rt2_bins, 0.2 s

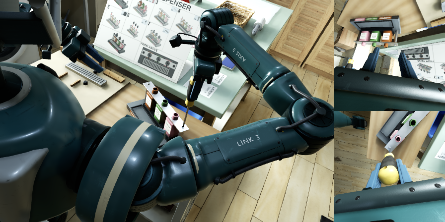R 432 -228 1071, 0 1 -100, 95 31 1, 33. L 453 96 1020, 35 -62 -70, 87 50 0, 45. Base. Camera -166 -300 1536, 71 16 -69, 37 -92 16

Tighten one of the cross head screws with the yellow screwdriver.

0 129 129 128 128 129 41 254 128 128 128 128 128 128 150 128 128 128
